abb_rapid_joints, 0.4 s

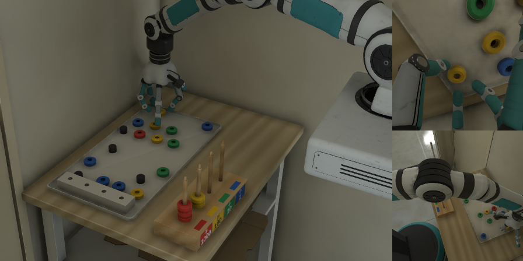R joints 18 76 51 0 53 -28, 725 -219 34, 0 0 -100, 99 17 0, 48, tips 0 -32 146, 113 -37 129, 19 26 147, -19 26 146, -113 -36 129. Torso joints 765. Base. Camera -53 1099 915, 38 -76 -53, -89 -46 3
MoveAbsJ [18.3,76.2,50.8,0.2,53.0,-28.2], vmax, fine, tool0;
g_MoveTo 48.3;
Set_thumb [0.0,-31.8,146.3];
Set_index [112.6,-36.5,129.2];
Set_middle [19.1,26.1,146.8];
Set_ring [-18.8,26.4,146.4];
Set_little [-112.6,-36.5,129.2];
Set_torso [765.1];
Set_base [0.0,0.0,0.0];

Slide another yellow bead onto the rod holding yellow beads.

MoveAbsJ [18.3,78.1,49.4,0.2,52.2,-28.2], vmax, fine, tool0;
g_MoveTo 25.7;
Set_thumb [0.0,-18.5,143.4];
Set_index [108.6,-35.5,132.2];
Set_middle [10.3,14.1,144.1];
Set_ring [-11.5,15.2,143.6];
Set_little [-108.6,-35.5,132.2];
Set_base [-0.1,0.2,0.0];
